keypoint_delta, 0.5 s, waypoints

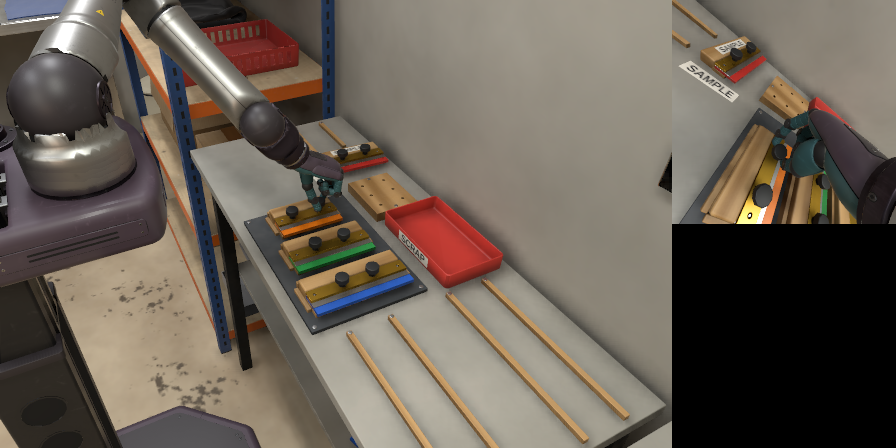R -31 647 919, 0 100 0, 89 0 46, 2, tips 2 34 124, 29 58 124, 7 45 69, -10 42 62, -21 41 56. Base. Camera 1552, 0 61 79, 100 0 0

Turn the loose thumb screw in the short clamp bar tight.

R500500500504500502496500497t513507498i493492497m500500500r500500500l500500500
